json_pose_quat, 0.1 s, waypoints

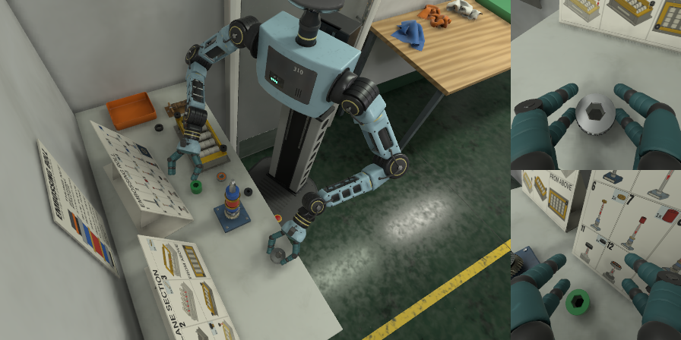R 518 -137 886, 74 38 -56, 46 -89 0, 70, tips 19 -43 131, 19 43 131, -19 43 131, -19 -43 131. L 501 311 815, 81 2 -58, 3 -100 0, 42, tips 19 29 131, 19 -29 131, -19 -32 132, -19 32 132. Base. Camera 872 421 1893, -46 -31 -83, -64 76 7
{"right": {"position": [0.518, -0.137, 0.886], "rotation": [0.110, -0.858, -0.208, -0.456], "gripper": 0.070, "thumb": [0.019, -0.043, 0.131], "index": [0.019, 0.043, 0.131], "middle": [-0.019, 0.043, 0.131], "ring": [-0.019, -0.043, 0.131]}, "left": {"position": [0.501, 0.311, 0.815], "rotation": [0.004, -0.890, -0.012, -0.457], "gripper": 0.042, "thumb": [0.019, 0.029, 0.131], "index": [0.019, -0.029, 0.131], "middle": [-0.019, -0.032, 0.132], "ring": [-0.019, 0.032, 0.132]}, "base": [0.000, 0.000, 0.000]}

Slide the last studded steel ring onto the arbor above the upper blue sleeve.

{"right": {"position": [0.517, -0.137, 0.887], "rotation": [0.115, -0.857, -0.211, -0.456], "thumb": [0.019, -0.044, 0.131], "middle": [-0.019, 0.042, 0.131]}, "left": {"position": [0.499, 0.267, 0.910], "rotation": [-0.066, -0.880, 0.120, -0.454], "thumb": [0.019, 0.030, 0.131], "index": [0.019, -0.030, 0.131], "middle": [-0.019, -0.020, 0.129], "ring": [-0.019, 0.019, 0.129]}}
